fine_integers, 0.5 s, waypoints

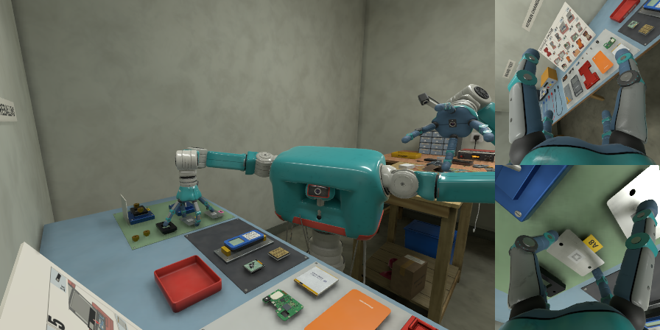R 492 -331 13, 2 -1 -100, 21 98 0, 75, tips 0 -44 123, 93 0 112, 0 44 123, -90 0 113. L 334 353 309, 89 -23 -38, -29 -95 -9, 126, tips 0 73 123, 73 0 123, 0 -73 123, -73 0 123. Base. Camera 1026 318 370, -79 -58 -20, -59 81 -2
49207,-33070,1336,3366,31051,-89,7529,0,-4447,12338,9255,0,11174,0,4422,12331,-9029,0,11309,33378,35264,30947,25012,-4437,16943,12610,0,7273,12312,7280,0,12308,0,-7280,12308,-7279,0,12308,0,0,0

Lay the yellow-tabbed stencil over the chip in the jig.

49006,-33507,2960,3426,31008,-115,6030,0,-4255,12323,9244,0,11094,0,4125,12315,-8994,0,11318,33357,35262,30955,25012,-4437,16944,12610,0,7274,12311,7282,0,12307,0,-7282,12307,-7282,0,12307,-2,0,-6
